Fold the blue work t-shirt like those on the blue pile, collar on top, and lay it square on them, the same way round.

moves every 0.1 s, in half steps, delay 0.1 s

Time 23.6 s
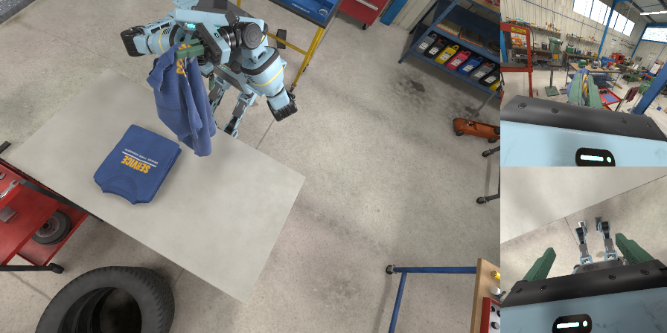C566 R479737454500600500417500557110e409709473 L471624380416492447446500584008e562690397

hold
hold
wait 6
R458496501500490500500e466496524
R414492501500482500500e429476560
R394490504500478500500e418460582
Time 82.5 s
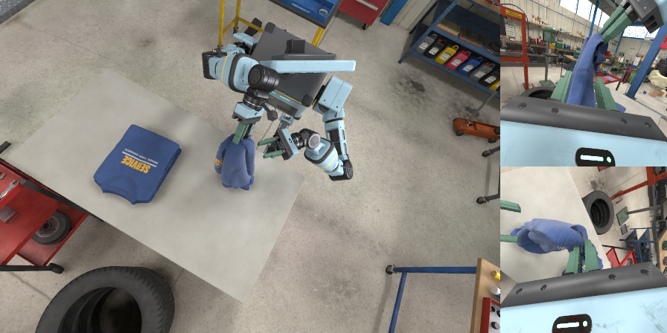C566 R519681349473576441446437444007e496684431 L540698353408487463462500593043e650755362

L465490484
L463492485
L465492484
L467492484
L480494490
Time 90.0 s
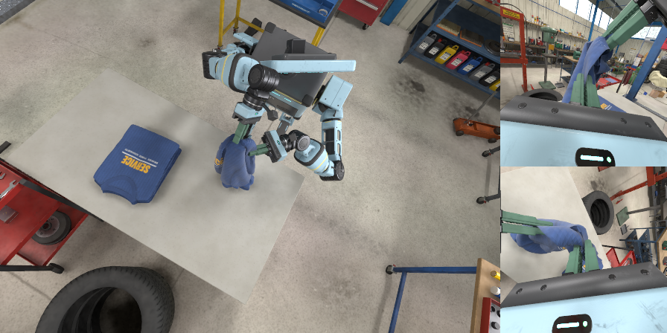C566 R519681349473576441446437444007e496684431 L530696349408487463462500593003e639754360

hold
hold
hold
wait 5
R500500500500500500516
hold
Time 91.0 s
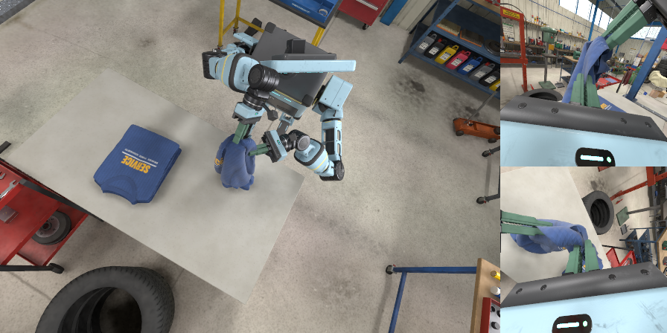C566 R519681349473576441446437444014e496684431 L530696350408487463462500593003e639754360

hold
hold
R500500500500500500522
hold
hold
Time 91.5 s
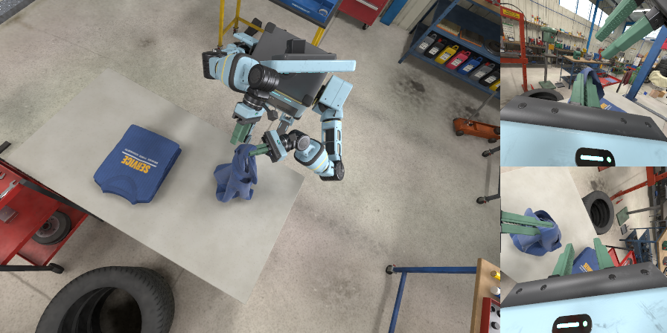C566 R519681349473576441446437444044e496684431 L530696350408487463462500593003e639754360

hold
R500500500500500500505
R492490513
R479478532500500500504
R470470544
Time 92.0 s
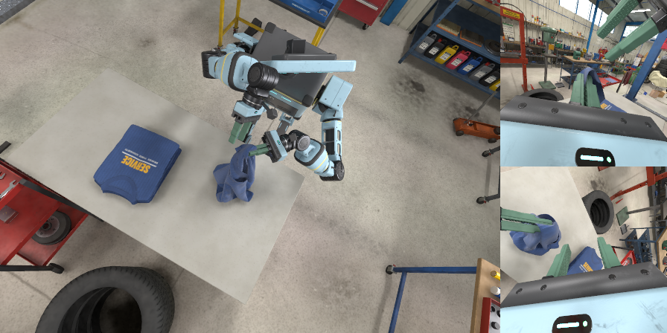C566 R518679351473576441446437444054e493683433 L530696349408487463463500593003e639754360

R467470547
R467480539500492506500 L501494497497498497500
R465496529499480515504 L506488494494496496500
R465508522499474522500 L506484494492494494500
R465510522499472522500 L507484496491494492500
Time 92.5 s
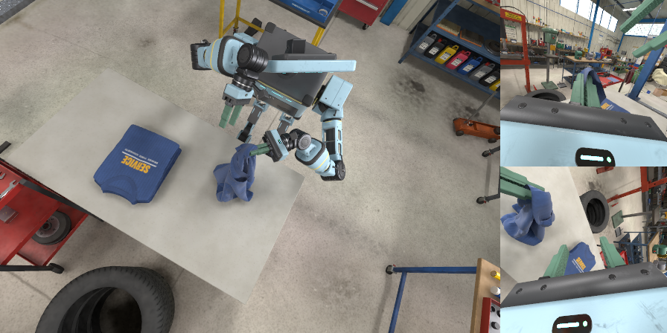C566 R509675360474574438456433440058e484683439 L531694349409488461461504592003e639752360

R466510524499470522500 L507482496491494492500
R466510524497470522503 L509482495489494493500
R465508522498472524500 L507482496489494493500
R465508522498472524500 L506484494491494492500
R465508522499472522500 L506484494492494494500
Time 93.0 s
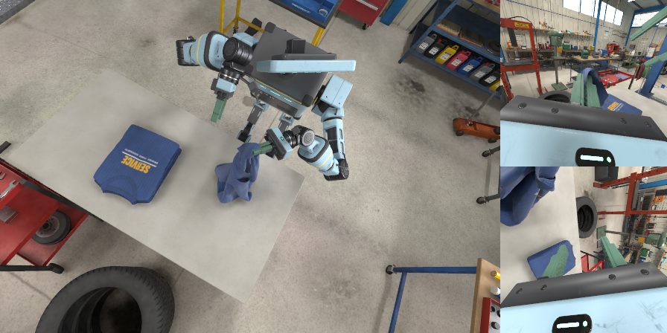C566 R500678366476567429489426434061e470688446 L532690348410490457456515589003e640746358

R466510524499472522504 L507484496490494495500e509474497
R466510524499472522500 L509482495489494493500e509472497
R468508523497472522500 L508482493491494492500
R467510522497470522500 L506482494492494494500
R467510522497470522500 L507482496490494495500
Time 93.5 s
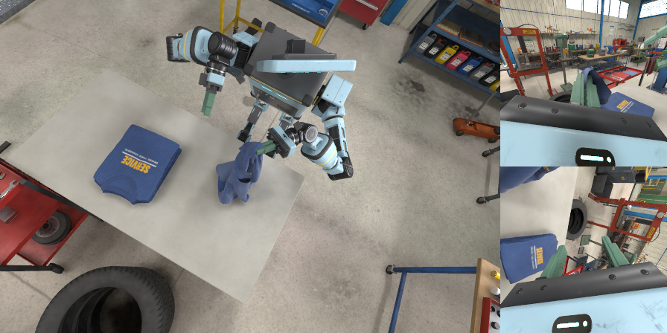C566 R491680373482560422522425437065e458695456 L534686346412492453453525585003e641740357

R473508520495472523500 L508474497489494491500
R482506515491474522503 L508464499485494488500
R489506512486476522500 L509456503483494487500
R491504510485476520500 L509458501483494487500
R489504510485474520500 L509456501483494487500
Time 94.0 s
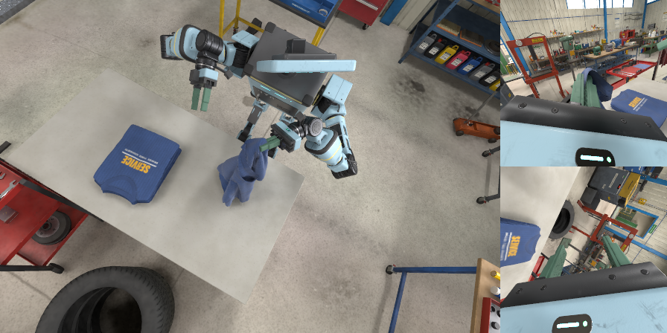C566 R486682377491551414551429453068e449703466 L536677346414494449452540578003e641731357

R489506510485474520500 L509456501483494487500
R491506511485474520500 L509456503482494485500
R491506511485474520500 L509456503484494484500
R491504511484474520500 L509456501485494486500e502452506
R492506513485474520500 L509456501483496487500e503456508
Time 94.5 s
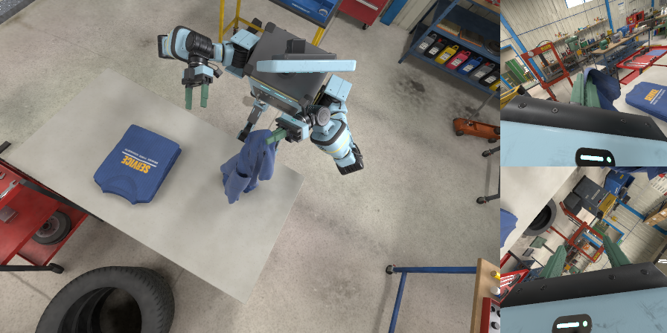C566 R483683380504538407573435477068e443712475 L539666346416497445454558567003e641719357

R492506513485474520500 L509456501483494487500e501458508
R491506511486474522500 L509456501483494487500e499460509
R492504513484474522500 L509454503483494487500e495458510
R492506513485474520500 L509454503483494487500e497458511
R494508513485474520500 L509456501483494487500
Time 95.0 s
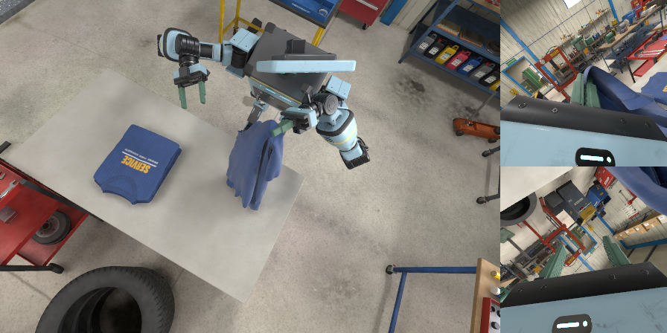C566 R480685384522526406587452507068e440721487 L541653346419499441460574553003e641705360

R494508513485474520500 L509456501483494487500
R498508513482474516500 L509452503482494483500
R506510513477476514500 L510448505478494480500
R513510515474476511500 L511446507477494476500
R513508515473474509500 L512444504477492476500
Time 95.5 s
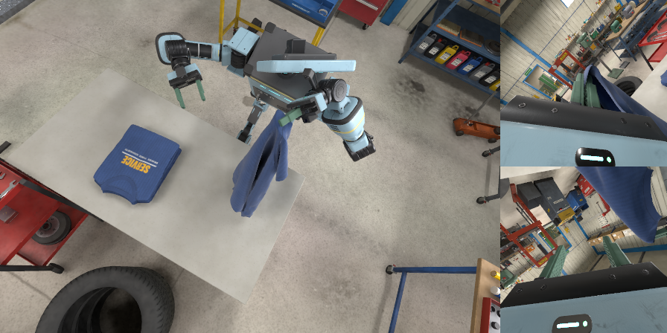C566 R480687387538515409589467532068e439727492 L543641347422501437470587538003e640696363

R513508515473474509500 L510444505477492476500
R511508515473474509500 L510446505477492476500
R511508515473474509500 L510444505477494476500
R513510515473474509500 L510444505477494476500
R514510516473474509500 L510444505477492476500
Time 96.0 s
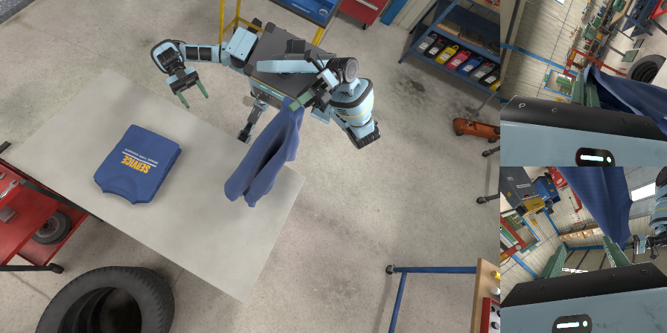C566 R483689391558498419580485558068e439738495 L546626348427504431490598517003e637683371

R512510517473474509500 L510446505477492476500
R508506512479482507500 L508462504484494482500
R504504505 L505482503e490492508
hold
hold
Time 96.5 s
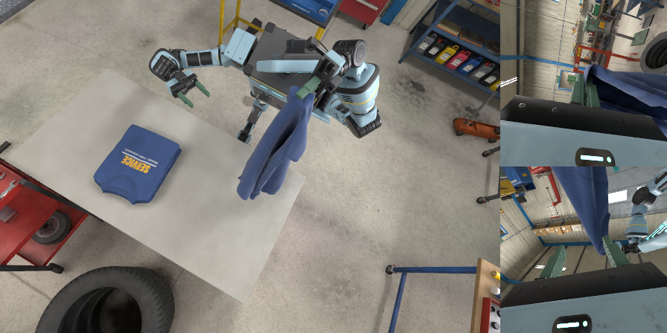C566 R485691394570489430571500570068e441748491 L548617349431505427504600504003e633675377

hold
hold
hold
hold
hold
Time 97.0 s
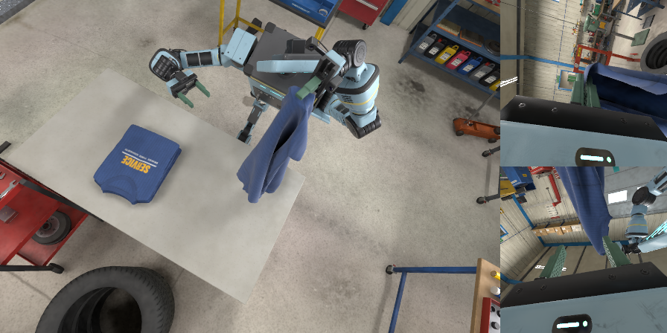C566 R485691394570489429571500570068e441748491 L548617349431505427503600504003e633675377

L500500500
hold
hold
hold
hold
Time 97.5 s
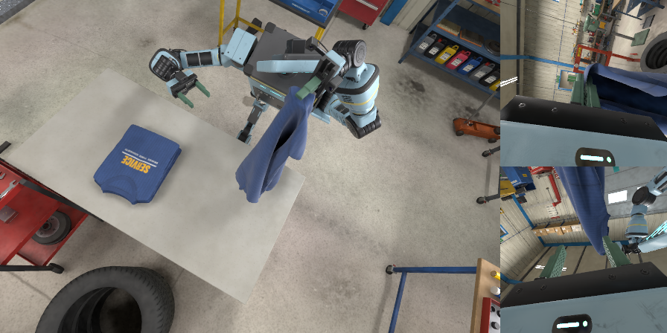C566 R485691394570489429571500570068e441748491 L548617349431505427503600504003e633675377

hold
hold
hold
hold
hold
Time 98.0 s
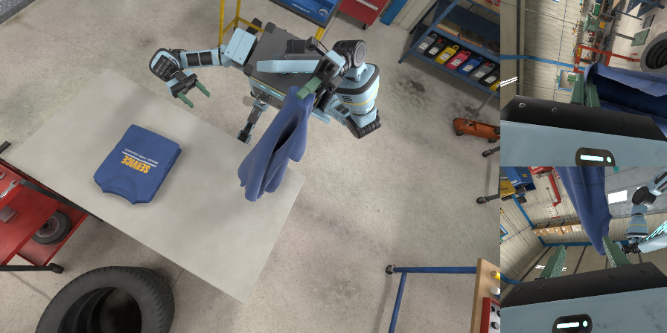C566 R485691394570489429571500570068e441748491 L548617349431505427503600504003e633675377

hold
hold
hold
hold
hold
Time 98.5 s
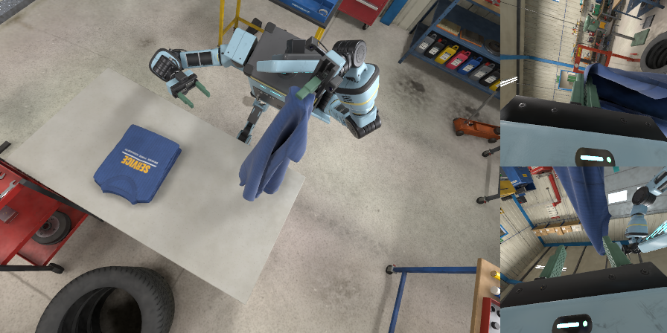C566 R485691394570489429571500570068e441748491 L548617349431505427503600504003e633675377

hold
hold
hold
hold
hold
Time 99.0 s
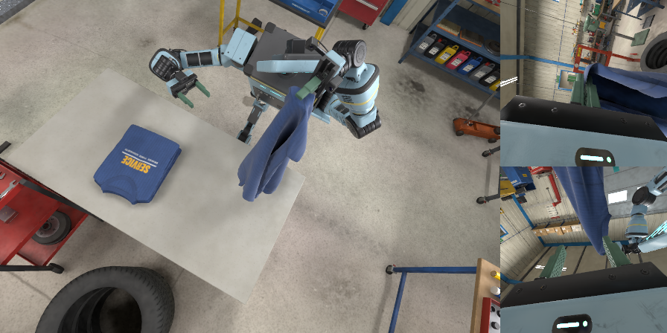C566 R485691394570489429571500570068e441748491 L548617349431505427503600504003e633675377

hold
hold
hold
hold
hold
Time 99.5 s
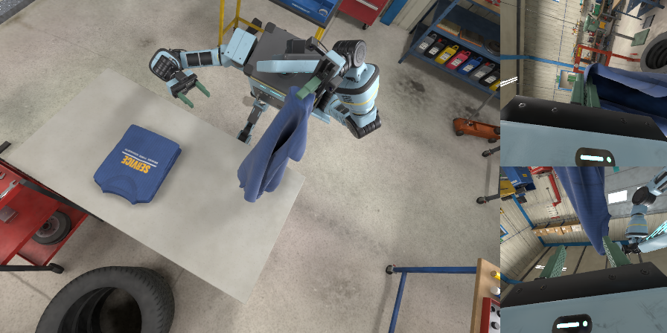C566 R485691394570489429571500570068e441748491 L548617349431505427503600504003e633675377

hold
hold
hold
hold
hold
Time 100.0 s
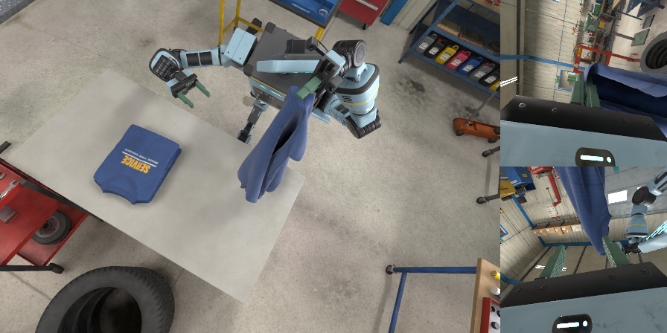C566 R485691394570489429571500570068e441748491 L548617349431505427503600504003e633675377

hold
hold
hold
hold
hold
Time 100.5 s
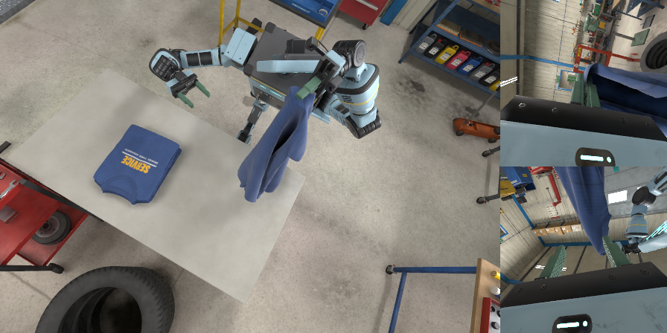C566 R485691394570489429571500570068e441748491 L548617349431505427503600504003e633675377

hold
hold
hold
R505508496503508501497 L487504498498496501500
R509518490505516503500 L472508497500494500500
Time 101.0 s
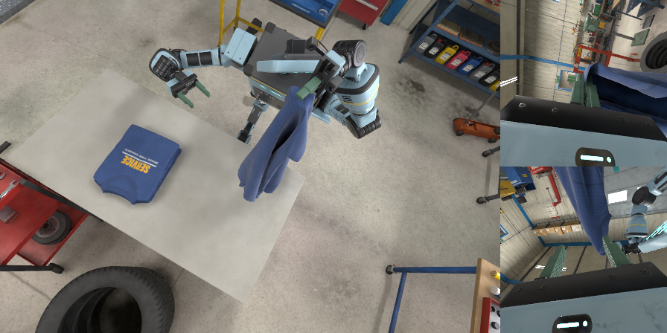C566 R486691394570489429571500570067e441748491 L548617349432505427503600504003e633675377

R509522490506518504500 L465512497499492498500
R509522490506518504497 L466510499499490498500
R511522490506520504500 L468510498498490501500
R511524490506520506500 L468510498498490501500
R509522490506520506500 L470510498500490500500
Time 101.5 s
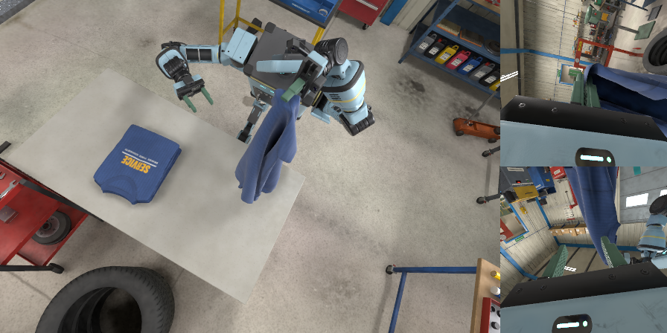C566 R489697391557496418582499557062e440743498 L539620348438505422503600504003e626673379

R508522491508518504496 L468510498500490500500
R509522490507518502500 L468510498500492500500
R509524490506520504500 L468510498500492500500
R517524488503520503500 L468510498500490500500
R526524483503520501500e498502475 L468510498498490501500
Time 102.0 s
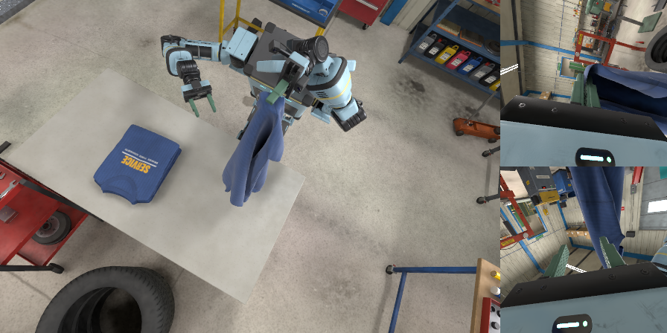C566 R492704388540503408592500540058e439736501 L529623347446505416503600505003e616672382

R529526480504520501500e499510460 L468510498497490499500
R529524480503520501497 L469510496500490500500
R528524482502520499500 L468510498500490500500
R528524482502520499500 L468512498500492500500
R528524482503520501500 L468512498500492500500
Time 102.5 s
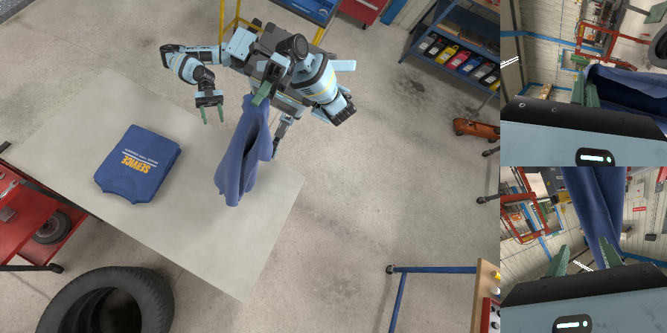C566 R500711383523505403597499523055e440742487 L520626347453505412502600505003e607671387

R530524482503520501500 L470510498498490501500
R530524482503520501500 L470510498497490499500
R528524484503520501500 L470510499499492498500
R521514487502516499500 L481506500500494500500
R514504491500512500500e516502459
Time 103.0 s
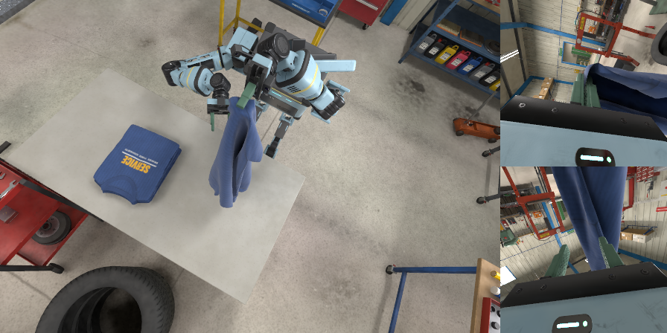C566 R507717379507507401600500507055e445748472 L513629346460505409502600505003e599672392

R509500490500510500500e512496466
R512500492500510500500
R509500490500512500500
R510500492500510500500
R507500496500506500500
